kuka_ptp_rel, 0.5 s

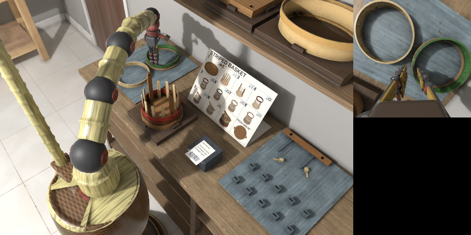R joints -32 56 12 43 0 69 -85, 726 428 87, -1 -1 -100, 89 45 -1, 30. Torso joints 205. Base. Camera -149 -652 1223, 44 47 -77, 70 -71 -3

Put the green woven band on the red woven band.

PTP_REL {A1 -0.01, A2 1.42, A3 -0.37, A4 -1.19, A5 0.00, A6 0.17, A7 0.00}
